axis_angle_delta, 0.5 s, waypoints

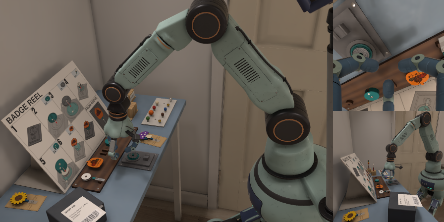R 469 -121 818, 8 -2 -100, 98 16 8, 33, tips 0 -24 133, 21 12 133, -21 12 133. Camera 344 822 1578, -4 -84 -54, -100 7 -4

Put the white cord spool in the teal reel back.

position: 10.5 6.7 -0.2; rotation: -0.14 -0.71 0.69 15.3; gripper: 3.2; index: 0.0 0.0 0.0; middle: 0.0 0.0 0.0
